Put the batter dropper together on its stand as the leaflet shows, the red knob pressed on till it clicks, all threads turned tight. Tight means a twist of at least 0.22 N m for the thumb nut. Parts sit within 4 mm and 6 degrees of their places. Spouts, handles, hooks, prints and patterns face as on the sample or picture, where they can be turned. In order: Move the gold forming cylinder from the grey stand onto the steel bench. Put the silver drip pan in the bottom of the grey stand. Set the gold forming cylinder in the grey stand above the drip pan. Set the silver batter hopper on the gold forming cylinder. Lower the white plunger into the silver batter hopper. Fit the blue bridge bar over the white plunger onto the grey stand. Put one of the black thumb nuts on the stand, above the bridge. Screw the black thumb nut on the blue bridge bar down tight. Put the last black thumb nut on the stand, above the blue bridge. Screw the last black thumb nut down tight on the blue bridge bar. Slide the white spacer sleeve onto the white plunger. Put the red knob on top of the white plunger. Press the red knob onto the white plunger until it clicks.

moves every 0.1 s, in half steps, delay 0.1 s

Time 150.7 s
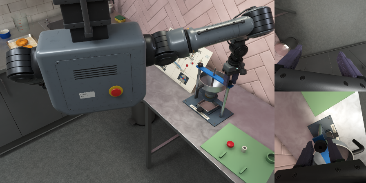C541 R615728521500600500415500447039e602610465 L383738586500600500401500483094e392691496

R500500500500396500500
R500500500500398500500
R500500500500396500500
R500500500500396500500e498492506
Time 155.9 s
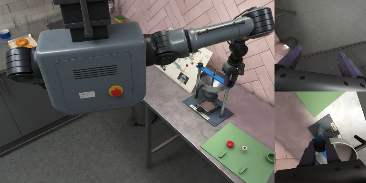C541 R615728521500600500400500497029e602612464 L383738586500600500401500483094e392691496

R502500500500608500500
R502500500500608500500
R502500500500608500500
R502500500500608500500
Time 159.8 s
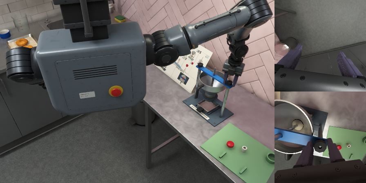C541 R615728521500600500594500467039e598603472 L383738586500600500401500483094e392691496

R500500500500396500500
R498500500500412500500
R500500500500454500500
R500500500
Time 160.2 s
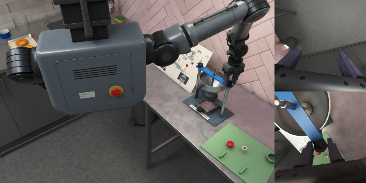C541 R615728522500600500594500534039e597600476 L383738586500600500401500483094e392691496

R500500500
R500500500500500500461
hold
hold
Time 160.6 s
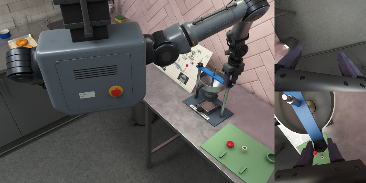C541 R615728521500600500594500535032e597600476 L383738586500600500401500483094e392691496

hold
hold
hold
R500500500500516500500
R500500500500556500500
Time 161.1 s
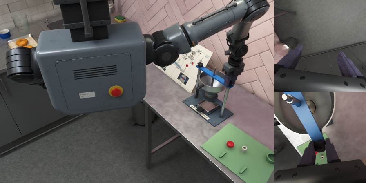C541 R615728521500600500595500531029e597600475 L383738586500600500401500483094e392691496

R500500500500590500500
R500500500500602500500
R500500500500604500500
R500500500500604500500
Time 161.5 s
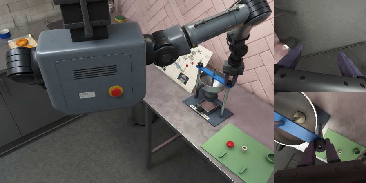C541 R615728521500600500592500460029e599603472 L383738586500600500401500483094e392691496

R500500500500602500500
R502500500500602500500
R502500500500604500500
R502500500500604500500
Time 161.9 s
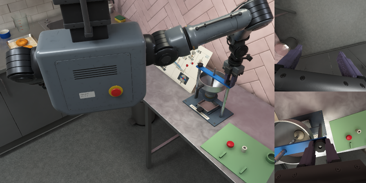C541 R615728521500600500537500407029e600606469 L383738586500600500401500483094e392691496

R502500500500604500500
R502500500500604500500
R502500500500604500500
R502500500500604500500
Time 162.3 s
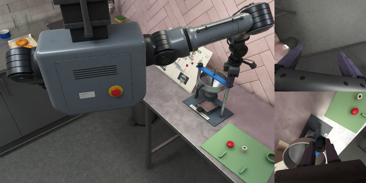C541 R615728522500600500460500408029e601609466 L383738586500600500401500483094e392691496

R502500500500604500500
R502500500500602500500
R502500500500602500500
R502500500500604500500
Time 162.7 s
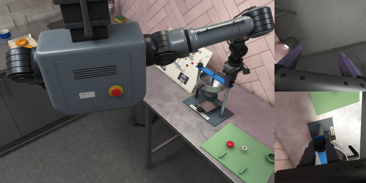C541 R615728522500600500407500463029e602611465 L383738586500600500401500483094e392691496

R502500500500604500500
R500500500500604500500
R500500500500604500500
R500500500500604500500
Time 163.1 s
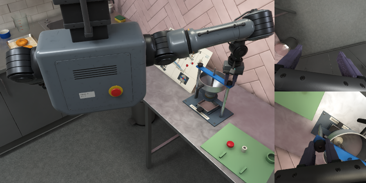C541 R615728522500600500408500540029e602613463 L383738586500600500401500483094e392691496

R502500500500604500500
R502500500502602500500
R500500500502586500500
R500500500500548500500
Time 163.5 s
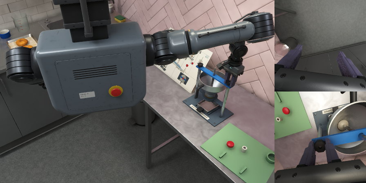C541 R615728522500600500459500591029e603615462 L383738586500600500401500483094e392691496

hold
hold
R500500500502500500510
R500500500502500500509
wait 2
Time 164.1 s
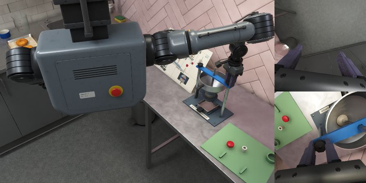C541 R615728522500600500465500594029e603615462 L383738586500600500401500483094e392691496

hold
hold
R500500500500496500500
R500500500500464500500
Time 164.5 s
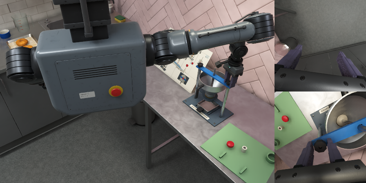C541 R615728521500600500464500593038e603615462 L383738586500600500401500483094e392691496

R500500500500424500500
R500500500500402500500e500500500
R500500500500398500500
R500500500500396500500
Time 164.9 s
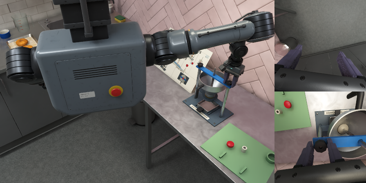C541 R615728522500600500419500559038e603614463 L383738586500600500401500483094e392691496

R502500500500396500500
R500500500500396500500
R500500500500398500500
R500500500500398500500
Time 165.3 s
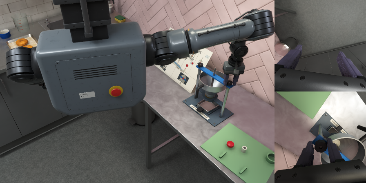C541 R615728521500600500401500484038e602612464 L383738586500600500401500483094e392691496

R500500502500396498500
R500500500500396498500
R500500500500396500500
R500500500500398500500
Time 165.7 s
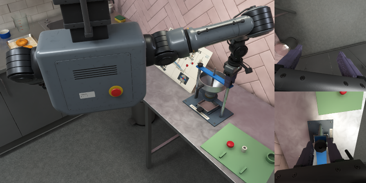C541 R615728521500600500441500419038e601610466 L383738586500600500401500483094e392691496

R500500500500396500500
R500500500500396500500
R500500500500398500500
R500500500500398500500
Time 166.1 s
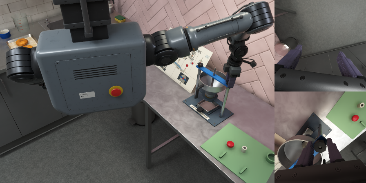C541 R615728521500600500515500401038e600607468 L383738586500600500401500483094e392691496

R500500500500396500500
R500498500500396500500
R500498500500396500500
R500500502500396500500
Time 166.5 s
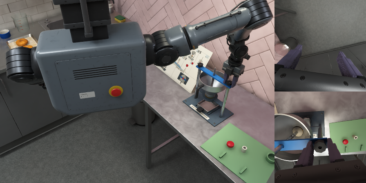C541 R615728521500600500581500441038e599604472 L383738586500600500401500483094e392691496

R500500500500398500500
R500500500500398500500
R500500500500398500500
R498500500500430500500e495494508
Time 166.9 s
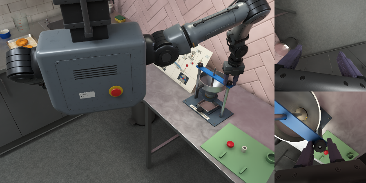C541 R615728522500600500599500515038e597600476 L383738586500600500401500483094e392691496

R500500500
hold
R500500500500500500462
R500500500
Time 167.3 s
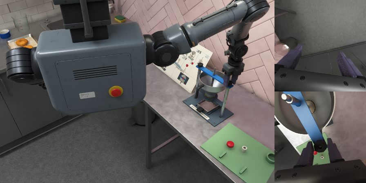C541 R615728521500600500593500535038e597600475 L383738586500600500401500483094e392692496

hold
hold
hold
hold
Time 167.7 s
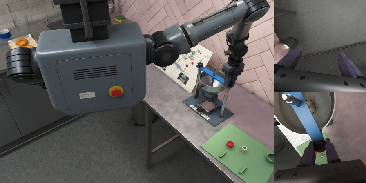C541 R615728521500600500593500536029e597600475 L383738586500600500401500483094e392692496

R500500500500502500500
R500500500500536500500
R500500500500576500500
R500500500500598500500
R500500500502602500500
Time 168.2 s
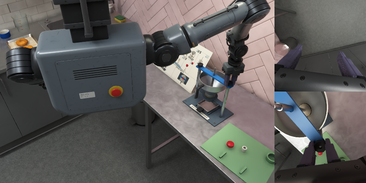C541 R615728521500600500600500499029e598603473 L383738586500600500401500483094e392692496

R500500500502602500500
R500500500500602500500
R500500500500602500500
R500500500502604500500
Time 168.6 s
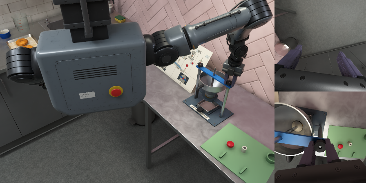C541 R615728521500600500570500429029e600606470 L383738586500600500401500483094e392692496

R500500500502604500500
R500500500500602500500
R500500500500602500500
R500500500500604500500
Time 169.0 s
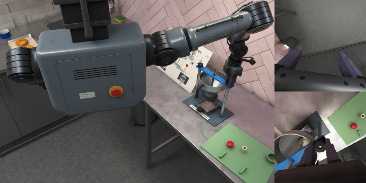C541 R615728521500600500500500400029e601609467 L383738586500600500401500483094e392692496

R500500500500604500500
R500500500500602500500
R500500500500602500500
R500500500500602500500
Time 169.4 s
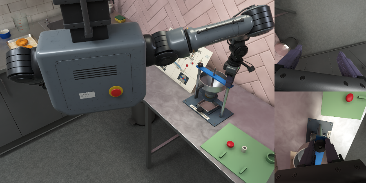C541 R615728521500600500430500429029e602611465 L383738586500600500401500483094e392692496

R502500500500602500500
R502500500500602500500
R502500500500580500500
R500500500500554500500
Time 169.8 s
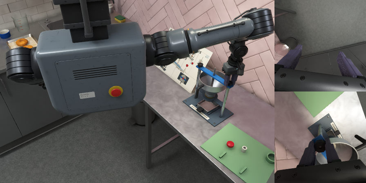C541 R615728521500600500400500496029e602613464 L383738586500600500401500483094e392692496

R500500500500538500500
R500500500500536500500
R502500500500536500500
R502500500500536500500
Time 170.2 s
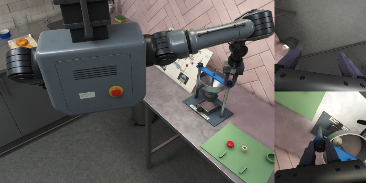C541 R615728522500600500403500525029e602613463 L383738586500600500401500483094e392692496

R502500500500538500500
R502500500500538500500
R502500500500530500500
R502500500500522500500
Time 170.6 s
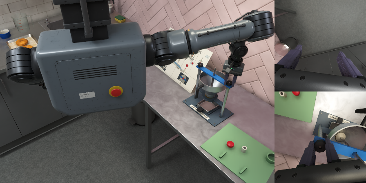C541 R615728522500600500412500547029e602614463 L383738586500600500401500483094e392692496

R502500500500518500500
R502500500500518500500
R500500500500498500500
hold
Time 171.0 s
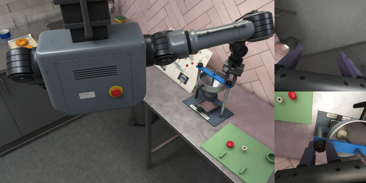C541 R615728522500600500417500555029e603614463 L383738586500600500401500483094e392692496

hold
hold
hold
R500500500500500500500
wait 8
R500500500500500500517
hold
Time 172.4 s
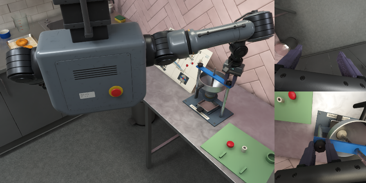C541 R615728522499600500416500554029e603614463 L383738586500600500401500483094e392692496

hold
hold
hold
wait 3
R500474500500496500500
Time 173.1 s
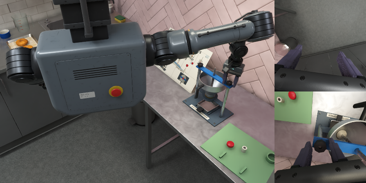C541 R615728522500600500416500554046e603614463 L383738586500600500401500483094e392692496

R498454494500494500500
R487462463496486502500
R474488428492474503500
R479520410490468505500
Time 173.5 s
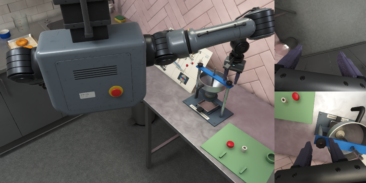C541 R613721516499600498411500546046e601607457 L383738586500600500401500483094e392692496

R495546411490468505500
R509562416490468503500
R518570421490468503500
R526574428490468501500
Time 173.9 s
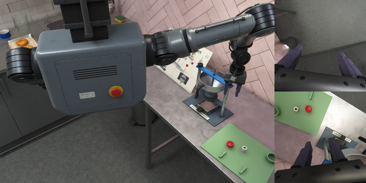C541 R613732497497599490403500523046e601606458 L383738586500600500401500483094e392692496

R531576432490468501500
R533578436488468501500
R535578439488468499500
R535580441490468497500
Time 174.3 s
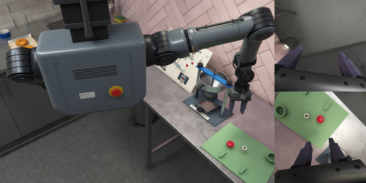C541 R620749482500598481400499499046e603616465 L383738586500600500401500483094e392692496

R535580441490468497500
R535582443490470497500
R532580444490470497500
R524566454490474497500
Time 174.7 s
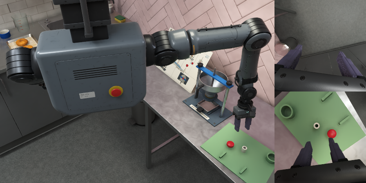C541 R627767469506596474403500475046e603631471 L383738586500600500401500483094e392692496

R517548467494480496500
R509526485498490498500
R504508494
hold
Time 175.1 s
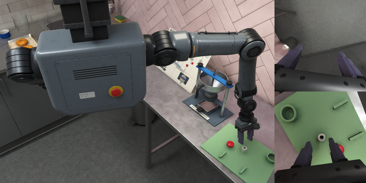C541 R630776463511595471407500463046e603637473 L383738586500600500401500483094e392692496

R500498500500500498500
hold
hold
R496516496500502500500
